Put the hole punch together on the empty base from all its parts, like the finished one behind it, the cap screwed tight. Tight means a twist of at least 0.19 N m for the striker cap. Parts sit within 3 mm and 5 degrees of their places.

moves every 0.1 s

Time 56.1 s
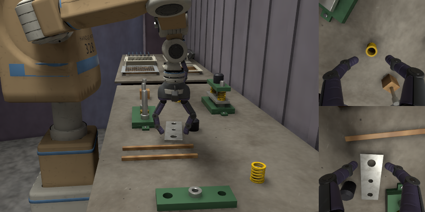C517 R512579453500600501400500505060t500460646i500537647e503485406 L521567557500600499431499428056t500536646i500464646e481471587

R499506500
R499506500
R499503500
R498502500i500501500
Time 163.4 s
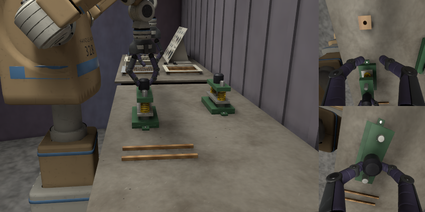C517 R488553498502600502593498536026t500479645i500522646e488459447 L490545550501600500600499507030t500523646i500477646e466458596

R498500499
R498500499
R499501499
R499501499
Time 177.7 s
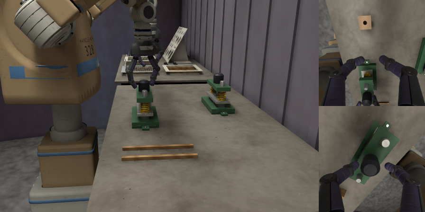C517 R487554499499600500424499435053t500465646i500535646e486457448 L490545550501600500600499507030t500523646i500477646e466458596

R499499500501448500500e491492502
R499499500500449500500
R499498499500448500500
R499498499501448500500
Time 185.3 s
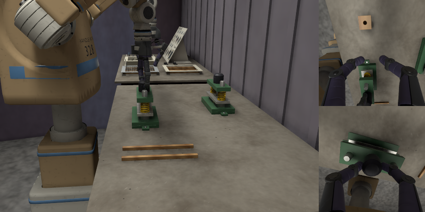C517 R487554500500600499527499404032t500475646i500524646e484456450 L490545550501600500600499507030t500523646i500477646e466458596

R499499499500519500500
R499499499500519500500
R499500499500519500500
R499500499500519500500
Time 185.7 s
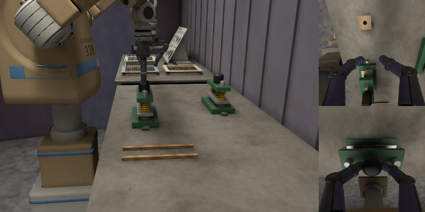C517 R487554500500600499500499400032t500476646i500524646e486458450 L490545550501600500600499507030t500523646i500477646e466458596

R499499499500518500500
R499499499500518500500
R499499499500519500500
R499500499500519500500
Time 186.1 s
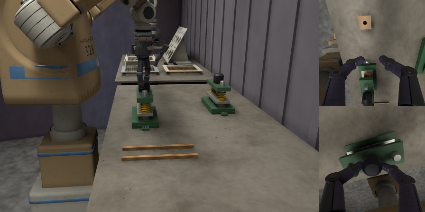C517 R488554500499600500473499404032t500475646i500524646e487459449 L490545550501600500600499507030t500523646i500477646e466458596

R499500499500519500500
R499500498500518499500
R499499499500518499500
R499499499500519500500
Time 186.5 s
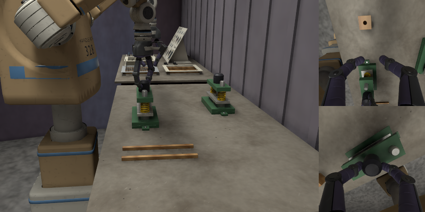C517 R488554500500600500449500414032t500476646i500524646e488461449 L490545550501600500600499507030t500523646i500477646e466458596

R499500499500519500500
R499500499500518500500
R499500499500518500500
R499500499500519500500
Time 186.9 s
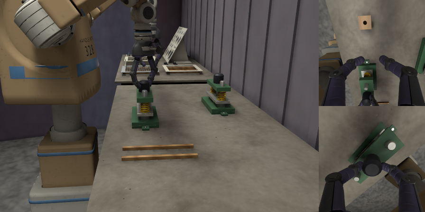C517 R488554500500600500428499431032t500476646i500524646e490462449 L490545550501600500600499507030t500523646i500477646e466458596

R499499499500519500500
R499499499500519500500
R499500499500519500500
R499500499500519500500
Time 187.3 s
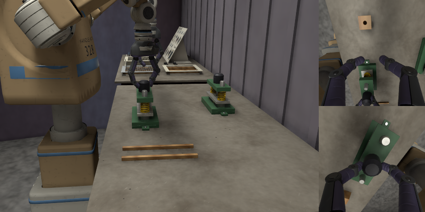C517 R488554500499600500412499453032t500476646i500524646e491464449 L491545550501600500600499507030t500523646i500477646e466458596

R499499499500519500500
R499499499500518500500
R499499499500519500500
R499500499500519500500
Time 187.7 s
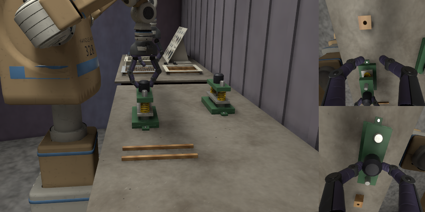C517 R488554500499600500402499478032t500476646i500524646e492465449 L490545550501600500600499507030t500523646i500477646e466458596

R499500499500518500500
R498499499500518500500
R499499499500519500500
R499500499500519500500
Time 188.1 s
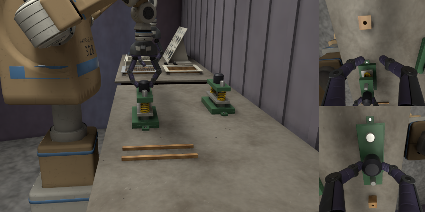C517 R488555500499600500400499505032t500476646i500524646e493467449 L491545550501600500600499507030t500523646i500477646e466458596

R499500499500519500500
R499499499500519500500
R499499499500519500500
R499500499500519499500
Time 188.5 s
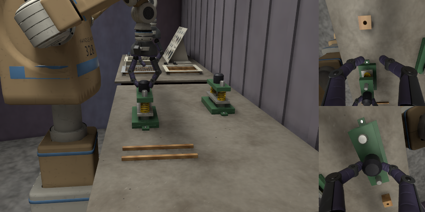C517 R488555500499600500405499531032t500475646i500524646e494469449 L490545550501600500600499507030t500523646i500477646e466458596

R499499499500519499500
R499499499500518500500
R499500499500518500500
R499500499501519500500
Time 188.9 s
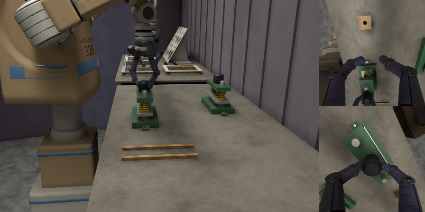C517 R488555499500600500417500555032t500475646i500524646e495470449 L491545550501600500600499507030t500523646i500477646e466458596

R499500499500519500500
R499499499500519500500
R499499499500518500500
R499500499500518500500
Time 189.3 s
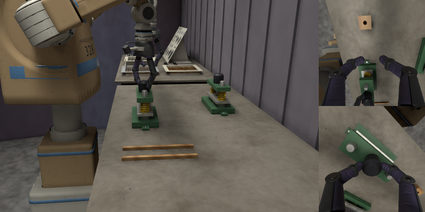C517 R488555499500600500435500576032t500475646i500524646e496472448 L490545550501600500600499507030t500523646i500477646e466458596

R499500499500517500500
R499499499500516500500
R499499499500513500500
R499500499500511499500
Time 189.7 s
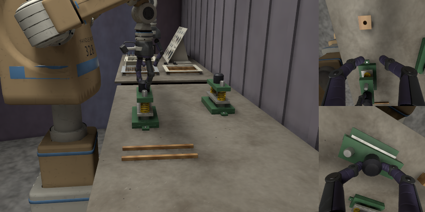C517 R488555499499600500453500589032t500475646i500524646e496473448 L491545550501600500600499507030t500523646i500477646e466458596

R499500499500507499500
hold
hold
R499500499500501500500
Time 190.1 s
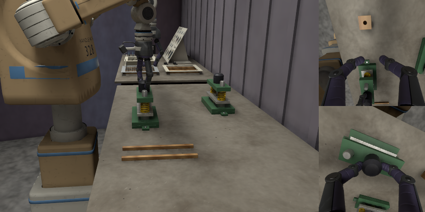C517 R488555499500600500459500591032t500475646i500524646e496473448 L490545550501600500600499507030t500523646i500477646e466458596

R499499499500502500500
R499499499500504500500
R499500499500507500500
R499500499500509500500
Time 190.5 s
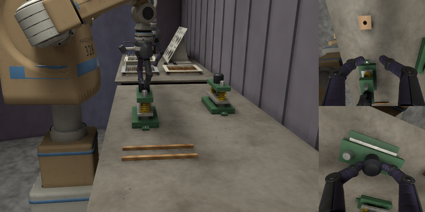C517 R488555499500600500465500594032t500475646i500524646e496474448 L491545550501600500600499507030t500523646i500477646e466458596

R499499499500510500500
R499499499500511500500
R499499499500511500500
R499499499501511500500
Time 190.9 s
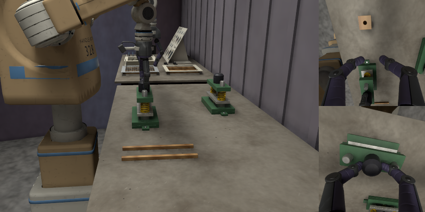C517 R488555499500600500479500598032t500475646i500524646e497474448 L490545550501600500600499507030t500523646i500477646e466458596

R499500499501511500500
R499500499500511500500
R499500500500511500500
R499500499500511500500
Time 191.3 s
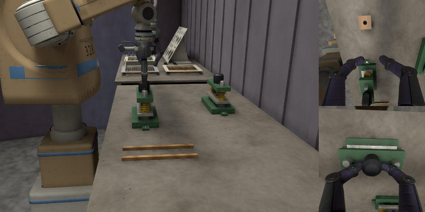C517 R488555499500600500495500600032t500475646i500524646e497475448 L490545550501600500600499507030t500523646i500477646e466458596

R499499499500511500500
R499499499500511499500
R499500499500512499500
R499500499500512500500i500480493
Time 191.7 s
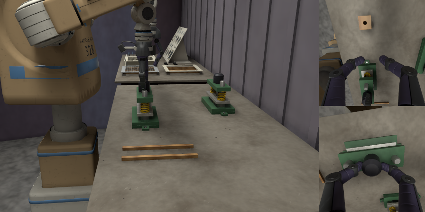C517 R488555499500600500511500599032t500475646i500524646e497476448 L490545550501600500600499507030t500523646i500477646e466458596

R499499499500511500500
R499499499500511500500
R499500499500511500500
R499500499500511500500
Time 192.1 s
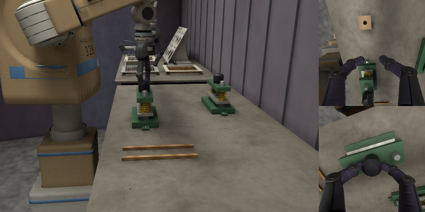C517 R488555499500600500527500596032t500475646i500524646e498477449 L490545550501600500600499507030t500523646i500477646e466458596

R499499499500511500500
R499499499500511500500
R499499499500511500500
R499500499500511500500
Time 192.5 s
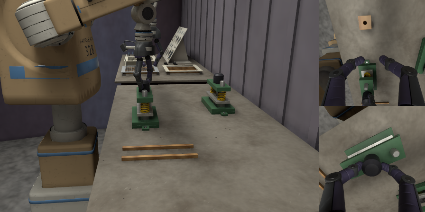C517 R488555499500600500542500591032t500475646i500524646e498477449 L491545550501600500600499507030t500523646i500477646e466458596

R499500499500511500500
R499499499500511500500
R499499499500511500500
R499499499500512500500
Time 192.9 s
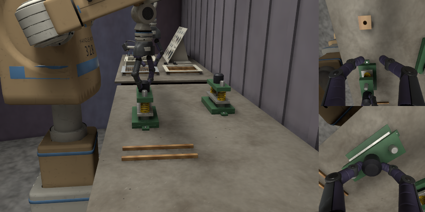C517 R488555499500600500555501583032t500475646i500524646e498477449 L490545550501600500600499507030t500523646i500477646e466458596

R499499499501511500500
R499500499501511500500
R499500499500511500500
R499499499500511500500
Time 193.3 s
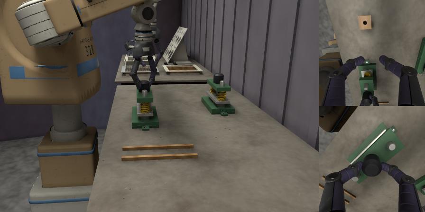C517 R488555499500600500568500573032t500475646i500524646e498478448 L490545550501600500600499507030t500523646i500477646e466458596

R499499499500510499500
R499500499500508499500
R499500499500506500500
R499499499500504500500
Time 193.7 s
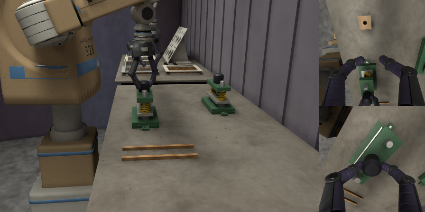C517 R488555499500600500576500565032t500475646i500524646e498477448 L490545550501600500600499507030t500523646i500477646e466458596

R499499499500502500500
R499499499500501500500
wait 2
Rt500508498i500490498
Rt500501500i500499500
Rt500498500i500502500
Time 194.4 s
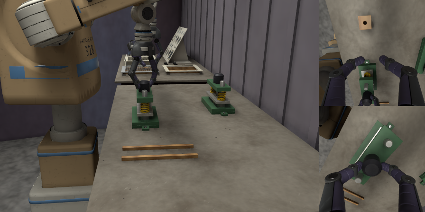C517 R488555499500600500578500563034t500474646i500525647e498477448 L490545550501600500600499507030t500523646i500477646e466458596

Rt500496500i500504500
Rt500492500i500508500
Rt500492500i500508500
Rt500495500
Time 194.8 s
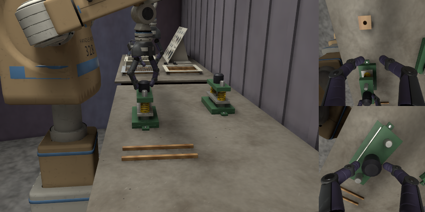C517 R488555499500600500578500563050t500466646i500532646e498477448 L491545550501600500600499507030t500523646i500477646e466458596

hold
R499498498500496500500i500501500
R498498498500490500500e497491498
R498498498500481500500e493482498
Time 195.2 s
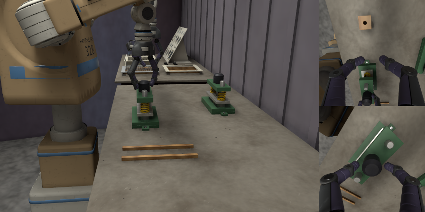C517 R488555499500600500571500570052t500465646i500534646e497476448 L491545550501600500600499507030t500523646i500477646e466458596

R498499498500473500500e489475498
R499499499501464500500e489477498
R500499499501455500500
R500498499500449500500
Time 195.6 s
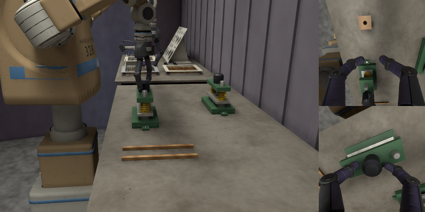C517 R488555499500600500523500597052t500465646i500534646e493467448 L490545550501600500600499507030t500523646i500477646e466458596

R499498498500447500500
R499498499501447500500
R499499498501447500500
R499499498500448499500
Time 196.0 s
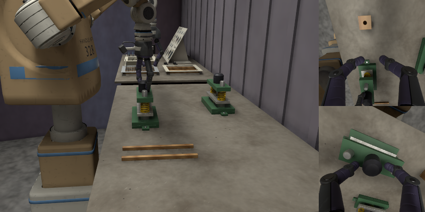C517 R488555499500600501451499587052t500465646i500534646e492464447 L490545550501600500600499507030t500523646i500477646e466458596

R499499499500448499500
R499498500500446500500
R499498499500447500500
R498499499500446500500e492490501
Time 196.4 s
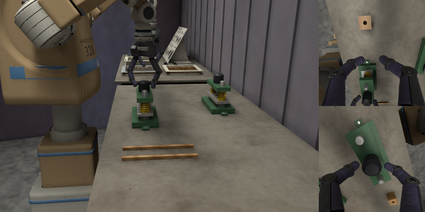C517 R488554499500600501404500529052t500465646i500534646e489461448 L491545550501600500600499507030t500523646i500477646e466458596

R498499499501447500500
R499499499501447500500
R500499498500448500500
R499499498500447499500e491490503
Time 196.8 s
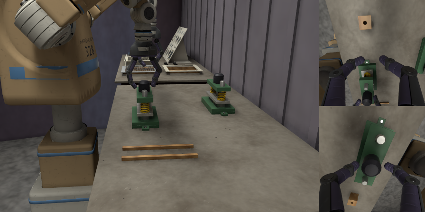C517 R488555499499600500410499456052t500465646i500534646e486458449 L491545550501600500600499507030t500523646i500477646e466458596

R499498499501447499500
R499498499501447500500
R499499499500446500500
R499499499500447500500
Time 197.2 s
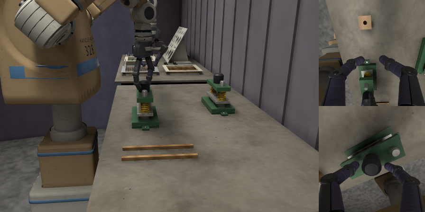C517 R487555500499600500466500406052t500465646i500534646e483454450 L490545550501600500600499507030t500523646i500477646e466458596

R499499499501446499500e489492504
R499499499501450500500
R499498498500453500500
R499498498500459500500
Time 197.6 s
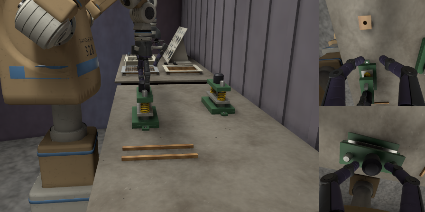C517 R487554499499600500534500406052t500465646i500534646e478451451 L490545550501600500600499507030t500523646i500477646e466458596

R499499499501466500500e499500501
R499499499501474500500
R499499499500482500500e503502500
R499499499500489500500
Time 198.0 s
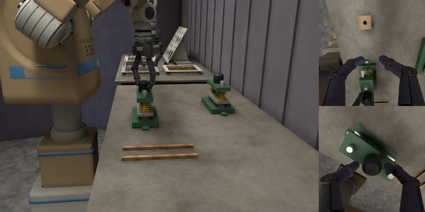C517 R487554499499600500564500423052t500465646i500534646e478451452 L491545550501600500600499507030t500523646i500477646e466458596

R499499499500495500500
hold
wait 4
R499500499
hold
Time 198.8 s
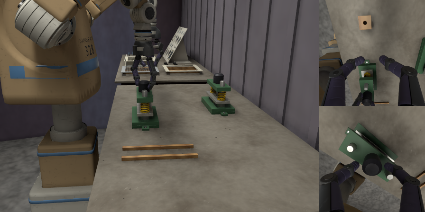C517 R487555499499600500566501425052t500465646i500534646e478451452 L490545550501600500600499507030t500523646i500477646e466458596

hold
hold
Rt500505500i500495500
hold
Rt500505500i500495500
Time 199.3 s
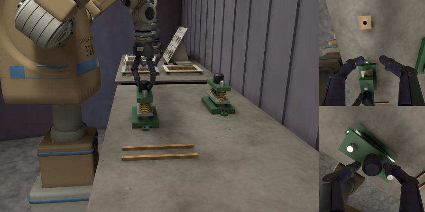C517 R487555499499600500566501424044t500469646i500530647e478451452 L490545550501600500600499507030t500523646i500477646e466458596

Rt500505500i500495500
Rt500505500i500495500
Rt500505500i500495500
Rt500501500i500499500
Rt500505498i500492498
Rt500511496i500484495
Rt500515495i500478492
Ri500479493
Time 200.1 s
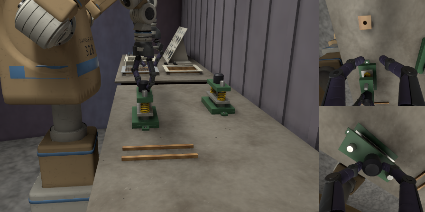C517 R487555499499600500566500425034t500475645i500526646e478451452 L490545550501600500600499507030t500523646i500477646e466458596

Ri500479493
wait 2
R499498499500501500500
R499498499500503500500
R499499499501506500500
R499499499501508499500
